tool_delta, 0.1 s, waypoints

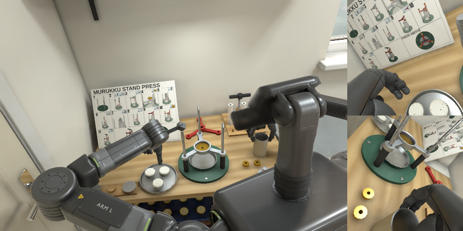R 296 701 767, 0 100 0, -97 0 23, 50, tips 15 14 124, 24 78 125, 6 80 125, -10 41 57, -22 41 52. L -142 657 667, 0 100 0, 43 0 -90, 57, tips 15 -11 125, 23 -83 126, 6 -83 125, -10 -40 66, -21 -39 59. Base. Camera 794, -6 58 82, 99 11 0

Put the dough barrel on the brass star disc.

R500500500500501501486t501518497i499490498m500493499r499501499l500500500 L468474540500500494499t500500500i500501500r500500500l500500500 B500499500
